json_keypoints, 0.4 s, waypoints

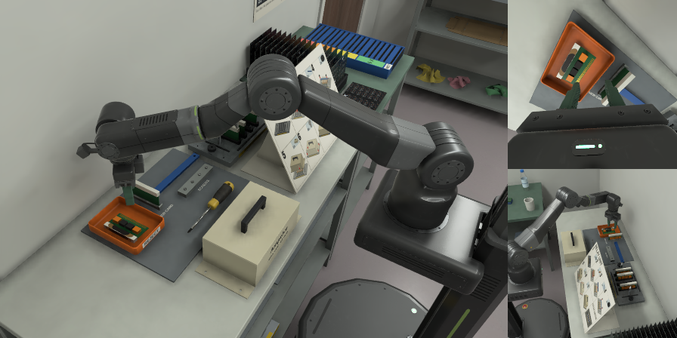R 712 343 98, 0 0 -100, 66 -75 0, 47. Base. Camera 74 901 934, 34 -66 -68, -87 -50 5
{"arm": {"points": [712.1, 343.2, 218.4, 690.0, 368.4, 98.4, 734.4, 318.1, 98.4]}, "base": [0.0, 0.0, 0.000]}

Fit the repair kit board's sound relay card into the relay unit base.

{"arm": {"points": [722.1, 293.9, 234.3, 718.3, 319.0, 114.1, 724.1, 267.3, 114.4]}, "base": [-0.1, 0.1, 0.001]}
